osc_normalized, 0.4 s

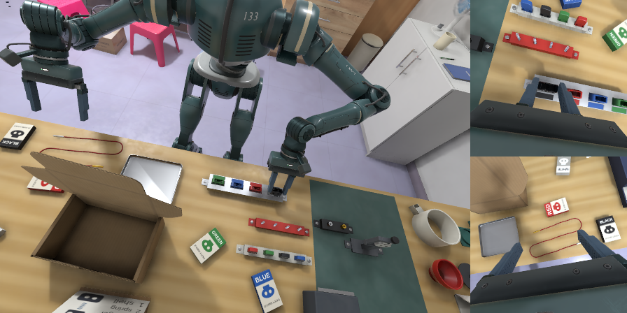R 458 -358 181, 50 4 -87, 7 -100 0, 110. L 461 282 62, 51 3 -86, 6 -100 0, 39. Base. Camera 776 89 676, -54 5 -84, -19 97 18

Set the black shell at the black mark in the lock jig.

[0.000, 0.000, 0.000, 0.000, 0.000, 0.000, -1.00, -0.014, 0.000, -0.128, 0.000, 0.000, 0.000, 1.00, 0.000, 0.000, 0.000]
